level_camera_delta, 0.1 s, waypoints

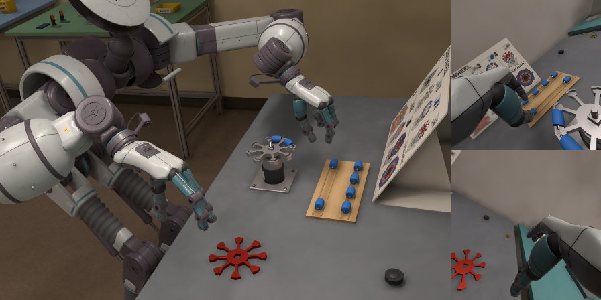R -164 613 814, 20 94 -26, 73 -32 -60, 119, tips 21 -14 152, 30 130 154, 6 130 155. L 166 708 1227, 13 98 -17, -76 20 62, 16, tips 22 -32 154, 23 -84 155, 9 -54 93. Camera 815, -6 50 86, 99 13 0

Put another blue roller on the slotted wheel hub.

R500500500500500500500t500500500m500500500 L519517496499473504499t500499500i500500500m500500499
